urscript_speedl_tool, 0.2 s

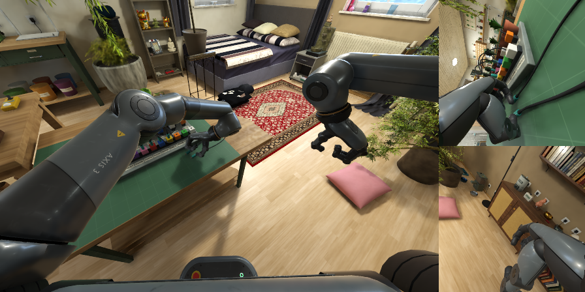R 328 335 270, 1 100 0, 84 -1 -55, 28, tips 17 16 107, 27 77 109, 6 44 74, -13 41 66. L -119 510 421, -40 81 -44, 86 17 -48, 10, tips 17 -27 108, 25 -64 109, 6 -44 75, -13 -40 67. Base. Head -1 47. Camera 528, 0 74 68, 100 0 0

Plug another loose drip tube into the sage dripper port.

speedl(in_tool([0.000, 0.000, 0.000, 0.00, 0.00, 0.00]), a=5) # right
rq_move(180) # right
set_thumb([0.000, 0.000, 0.000]) # right
set_index([0.000, 0.000, 0.000]) # right
set_middle([0.000, 0.000, 0.000]) # right
set_ring([0.000, 0.000, 0.000]) # right
speedl(in_tool([-0.065, -0.020, -0.095, 0.00, 0.00, 0.00]), a=5) # left
rq_move(234) # left
set_thumb([0.000, -0.007, 0.000]) # left
set_index([0.000, 0.000, 0.000]) # left
set_middle([0.000, 0.000, 0.000]) # left
set_ring([0.000, 0.000, 0.000]) # left
set_base([0.000, 0.000, 0.00])
set_head([0.00, 0.00])
